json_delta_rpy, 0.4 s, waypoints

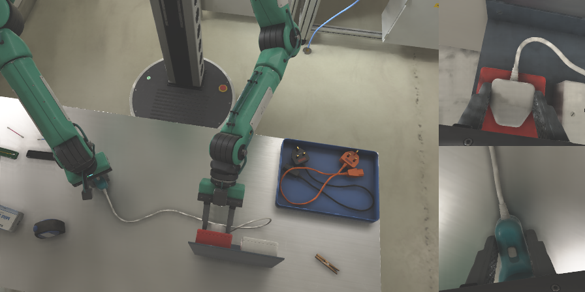R 696 -44 877, 1 -1 -100, 60 -80 1, 34. L 799 334 984, 83 0 -56, 0 100 1, 48. Camera 965 374 1876, -40 -7 -91, -17 99 -1

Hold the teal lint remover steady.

{"right": {"position": {"x": 4.0, "y": -0.5, "z": -2.3}, "rotation": {"roll": -0.1, "pitch": 0.3, "yaw": -0.1}, "grip": 0.00}, "left": {"position": {"x": 2.7, "y": -1.1, "z": -0.5}, "rotation": {"roll": -0.3, "pitch": -0.8, "yaw": -0.5}, "grip": 0.35}}
